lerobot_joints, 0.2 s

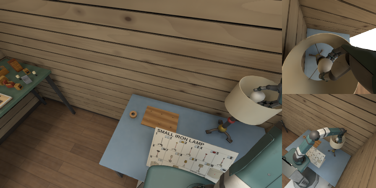R joints 27 31 80 69 103, 585 -235 1171, 39 46 -80, -51 -61 -60, 50, tips 16 10 124, 24 75 125, 7 75 125. Torso joints 742. Base. Camera 12 197 1693, 60 20 -78, 32 -95 0
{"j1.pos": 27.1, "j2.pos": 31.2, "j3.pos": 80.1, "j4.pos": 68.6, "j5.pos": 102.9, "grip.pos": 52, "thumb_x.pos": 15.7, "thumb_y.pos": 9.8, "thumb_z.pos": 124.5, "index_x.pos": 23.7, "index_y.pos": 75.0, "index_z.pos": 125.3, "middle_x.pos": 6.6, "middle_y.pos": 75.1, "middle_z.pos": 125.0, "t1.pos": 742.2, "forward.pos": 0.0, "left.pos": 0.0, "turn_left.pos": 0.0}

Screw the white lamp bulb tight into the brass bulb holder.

{"j1.pos": 25.4, "j2.pos": 29.0, "j3.pos": 83.6, "j4.pos": 67.5, "j5.pos": 132.4, "grip.pos": 37, "thumb_x.pos": 16.3, "thumb_y.pos": 21.9, "thumb_z.pos": 123.5, "index_x.pos": 23.0, "index_y.pos": 70.3, "index_z.pos": 124.7, "middle_x.pos": 6.6, "middle_y.pos": 68.9, "middle_z.pos": 123.4, "t1.pos": 742.1, "forward.pos": 0.0, "left.pos": 0.0, "turn_left.pos": 0.0}
